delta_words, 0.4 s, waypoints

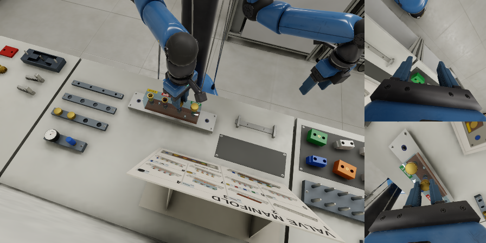R 11 583 361, 0 100 0, -68 0 -73, 24. L 461 568 414, 0 100 0, 95 0 30, 64. Base. Camera 1534, 3 90 44, 100 -3 0

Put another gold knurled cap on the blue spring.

R down 1 cw 14 open 10 L right 0 B500500500
